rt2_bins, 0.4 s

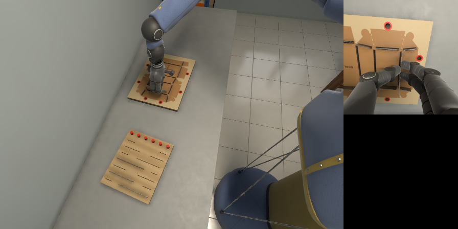R 740 -364 67, 4 0 -100, 9 100 1, 0, tips 0 -11 176, 15 10 178, -15 9 177. Base. Camera 495 257 904, 14 -48 -86, -97 -22 -4

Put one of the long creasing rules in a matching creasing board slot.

0 128 127 128 128 127 128 255 128 128 128 128 128 128 128 128 128 128 128 128
